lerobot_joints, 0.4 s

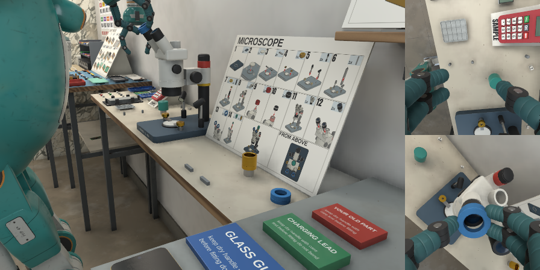R joints 121 33 -84 128 -104 89 -19, 357 24 313, 61 -1 -79, 62 -62 48, 26, tips 0 -22 144, 12 21 146, -12 21 146. L joints 87 78 -77 108 -81 84 38, 429 294 229, -1 0 -100, 98 -17 -1, 51, tips 0 35 146, 12 -34 146, -12 -33 146. Torso joints 487. Base. Camera 34 -898 305, 46 83 -31, 87 -49 0
{"right_j1.pos": 121.2, "right_j2.pos": 32.9, "right_j3.pos": -84.1, "right_j4.pos": 127.9, "right_j5.pos": -104.2, "right_j6.pos": 89.0, "right_j7.pos": -19.1, "right_grip.pos": 21, "right_thumb_x.pos": 0.0, "right_thumb_y.pos": -22.2, "right_thumb_z.pos": 144.4, "right_index_x.pos": 11.5, "right_index_y.pos": 21.3, "right_index_z.pos": 146.2, "right_middle_x.pos": -11.5, "right_middle_y.pos": 21.0, "right_middle_z.pos": 146.3, "left_j1.pos": 87.2, "left_j2.pos": 78.5, "left_j3.pos": -76.6, "left_j4.pos": 108.3, "left_j5.pos": -81.1, "left_j6.pos": 84.0, "left_j7.pos": 38.3, "left_grip.pos": 41, "left_thumb_x.pos": 0.0, "left_thumb_y.pos": 35.0, "left_thumb_z.pos": 145.5, "left_index_x.pos": 11.5, "left_index_y.pos": -33.6, "left_index_z.pos": 146.2, "left_middle_x.pos": -11.5, "left_middle_y.pos": -33.4, "left_middle_z.pos": 146.1, "t1.pos": 486.7, "forward.pos": 0.0, "left.pos": 0.0, "turn_left.pos": 0.0}

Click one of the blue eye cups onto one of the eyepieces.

{"right_j1.pos": 120.2, "right_j2.pos": 32.7, "right_j3.pos": -85.2, "right_j4.pos": 127.6, "right_j5.pos": -105.9, "right_j6.pos": 88.5, "right_j7.pos": -19.1, "right_grip.pos": 9, "right_thumb_x.pos": 0.0, "right_thumb_y.pos": 6.4, "right_thumb_z.pos": 130.5, "right_index_x.pos": 11.5, "right_index_y.pos": -3.7, "right_index_z.pos": 136.3, "right_middle_x.pos": -11.5, "right_middle_y.pos": -3.2, "right_middle_z.pos": 136.8, "left_j1.pos": 87.2, "left_j2.pos": 78.5, "left_j3.pos": -76.6, "left_j4.pos": 108.3, "left_j5.pos": -81.1, "left_j6.pos": 84.0, "left_j7.pos": 38.3, "left_grip.pos": 41, "left_thumb_x.pos": 0.0, "left_thumb_y.pos": 34.7, "left_thumb_z.pos": 145.5, "left_index_x.pos": 11.5, "left_index_y.pos": -34.0, "left_index_z.pos": 146.3, "left_middle_x.pos": -11.5, "left_middle_y.pos": -33.8, "left_middle_z.pos": 146.2, "t1.pos": 486.7, "forward.pos": 0.0, "left.pos": 0.0, "turn_left.pos": 0.0}
